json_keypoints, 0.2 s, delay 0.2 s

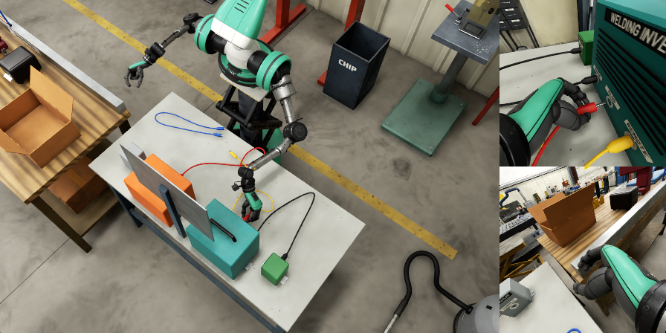R 444 -406 194, 71 41 -57, 50 -87 0, 32, tips 15 23 125, 24 70 125, 6 71 125, -10 40 66, -21 39 60. L 607 497 62, 55 -3 -83, 2 -100 5, 15, tips 15 -32 124, 24 -61 125, 6 -63 125, -10 -43 56, -22 -42 51. Base. Camera 1182 1013 1936, -37 -32 -87, -64 77 -1
{"right": {"points": [358.3, -454.4, 262.5, 430.6, -382.8, 193.7, 456.7, -428.2, 193.8], "thumb": [14.6, 23.1, 124.6], "index": [23.6, 70.2, 125.1], "middle": [6.5, 70.8, 125.5], "ring": [-10.0, 40.2, 66.1], "little": [-21.5, 39.0, 59.6]}, "left": {"points": [540.4, 500.4, 162.5, 606.8, 479.4, 63.2, 606.2, 514.5, 61.5], "thumb": [14.5, -31.7, 124.1], "index": [23.8, -61.2, 125.4], "middle": [6.1, -62.6, 125.1], "ring": [-10.2, -42.9, 55.6], "little": [-22.0, -41.8, 50.7]}, "base": [0.0, 0.0, 0.000]}

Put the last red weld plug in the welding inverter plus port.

{"right": {"points": [357.8, -454.2, 262.8, 430.1, -382.8, 194.0, 456.1, -428.0, 194.1], "thumb": [14.7, 23.1, 124.6], "index": [23.4, 70.0, 125.1], "ring": [-10.1, 40.5, 65.6], "little": [-21.0, 39.1, 58.9]}, "left": {"points": [555.1, 500.7, 163.0, 621.5, 487.0, 63.4, 621.1, 507.5, 62.4], "thumb": [17.3, -57.2, 114.1], "index": [21.7, -48.3, 120.7], "middle": [5.4, -51.5, 120.5], "ring": [-10.7, -42.5, 55.7], "little": [-21.3, -41.0, 51.7]}, "base": [0.1, -0.1, 0.000]}
